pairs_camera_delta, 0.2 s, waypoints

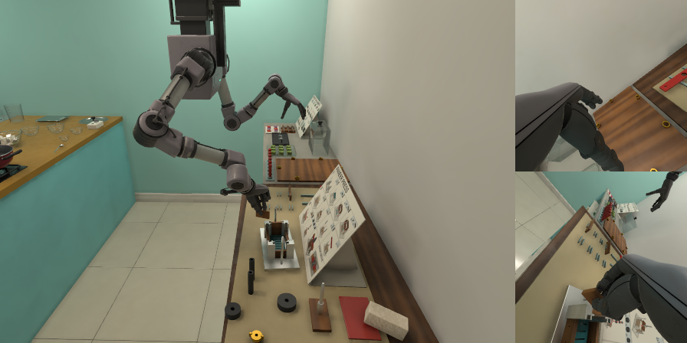R 14 156 1240, 34 89 30, 29 -41 87, 3, tips 15 36 124, 21 55 126, 5 54 125, -12 43 56, -28 40 51. L 198 -305 1762, 0 91 41, -100 -2 4, 96, tips 15 12 123, 26 -105 124, 5 -106 125, -16 -106 122, -40 -102 103. Base. Camera 788, 0 -91 -41

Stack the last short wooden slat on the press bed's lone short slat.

R: position x=+15 y=+22 z=-48 rotation rx=+0.2 ry=-7.3 rz=-3.4 grip=-3 thumb thumb_x=+3 thumb_y=+22 thumb_z=-9 index index_x=-1 index_y=-14 index_z=-6 middle middle_x=+0 middle_y=-11 middle_z=-6 ring ring_x=+0 ring_y=+0 ring_z=+0 little little_x=+0 little_y=+0 little_z=+0 | L: position x=+0 y=+0 z=+0 thumb thumb_x=+0 thumb_y=+0 thumb_z=+0 | base forward=+0 left=+0 turn_left=+0.0
